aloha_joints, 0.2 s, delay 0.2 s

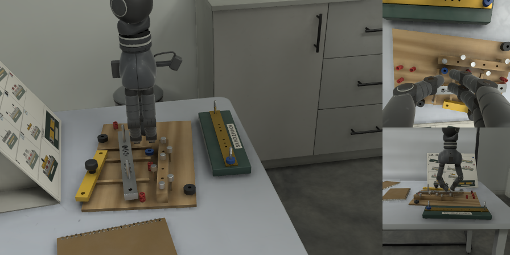R joints 105 7 -113 79 -72 19 52, 845 87 66, -1 0 -100, -34 94 0, 8, tips 0 -16 177, 15 15 178, -15 14 178. Torso joints 453. Camera 504 907 553, 25 -84 -48, -96 -26 -3
[1.838, 0.117, -1.967, 1.379, -1.262, 0.330, 0.909, 0.05, 0.000, -0.016, 0.177, 0.015, 0.015, 0.178, -0.015, 0.014, 0.178, 0.453]

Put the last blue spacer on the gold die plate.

[1.835, 0.117, -1.968, 1.379, -1.260, 0.328, 0.909, 0.05, 0.000, -0.016, 0.177, 0.015, 0.014, 0.178, -0.015, 0.014, 0.178, 0.453]
